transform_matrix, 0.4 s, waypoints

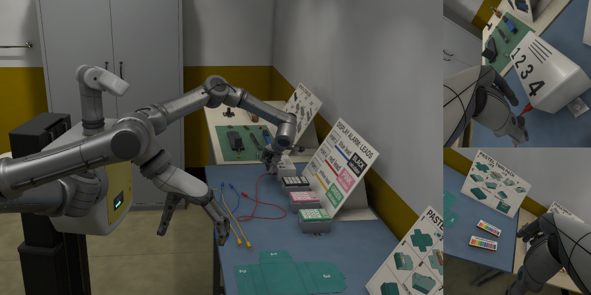R 442 -448 378, 0 0 -100, 100 0 0, 104, tips 9 -10 133, 25 112 135, 6 113 135, -11 113 131. L 546 638 42, -24 -7 -97, 28 -96 0, 9, tips 17 -32 123, 18 -69 124, 7 -47 80, -11 -44 71. Base. Camera 619 -1275 886, -13 92 -36, 99 15 1
right matrix: 0.000 1.000 -0.002 0.442 1.000 0.000 -0.001 -0.448 -0.001 -0.002 -1.000 0.378; gripper: 0.104; thumb: 0.009 -0.010 0.133; index: 0.025 0.112 0.135; middle: 0.006 0.113 0.135; ring: -0.011 0.113 0.131
left matrix: 0.930 0.276 -0.244 0.546 0.268 -0.961 -0.067 0.638 -0.253 -0.003 -0.968 0.042; gripper: 0.009; thumb: 0.017 -0.032 0.123; index: 0.018 -0.069 0.124; middle: 0.007 -0.047 0.080; ring: -0.011 -0.044 0.071
base: 0.000 0.000 0.000

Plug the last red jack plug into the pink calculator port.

right matrix: 0.000 1.000 -0.003 0.442 1.000 0.000 -0.001 -0.448 -0.001 -0.003 -1.000 0.378; middle: 0.007 0.113 0.135
left matrix: 0.755 0.624 -0.200 0.540 0.604 -0.781 -0.158 0.614 -0.255 -0.002 -0.967 0.106; gripper: 0.010; index: 0.018 -0.069 0.123
